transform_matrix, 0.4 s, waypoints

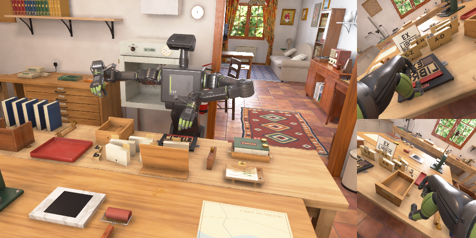R 415 -396 193, 13 31 -94, 97 14 18, 30, tips 16 16 107, 16 78 108, 6 43 75, -10 40 66, -21 39 59. L 457 71 55, 26 -20 -94, -97 -3 -26, 15, tips 18 -26 107, 17 -68 108, 6 -44 70, -10 -41 62, -22 -40 55. Base. Camera 1780 324 643, -92 -18 -36, -21 98 3
right matrix: -0.189 0.974 0.125 0.415 0.940 0.143 0.308 -0.396 0.282 0.176 -0.943 0.193; gripper: 0.030; thumb: 0.016 0.016 0.107; index: 0.016 0.078 0.108; middle: 0.006 0.043 0.075; ring: -0.010 0.040 0.066; little: -0.021 0.039 0.059
left matrix: -0.027 -0.965 0.260 0.457 -0.979 -0.027 -0.200 0.071 0.200 -0.260 -0.945 0.055; gripper: 0.015; thumb: 0.018 -0.026 0.107; index: 0.017 -0.068 0.108; middle: 0.006 -0.044 0.070; ring: -0.010 -0.041 0.062; little: -0.022 -0.040 0.055
base: 0.000 0.000 0.000

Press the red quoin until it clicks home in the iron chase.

right matrix: -0.190 0.974 0.126 0.415 0.941 0.144 0.306 -0.395 0.280 0.176 -0.944 0.193
left matrix: -0.023 -0.965 0.260 0.455 -0.986 -0.021 -0.165 0.071 0.165 -0.260 -0.951 0.061; thumb: 0.017 -0.026 0.106; index: 0.018 -0.068 0.108; middle: 0.006 -0.043 0.073; ring: -0.010 -0.041 0.065; little: -0.021 -0.039 0.059
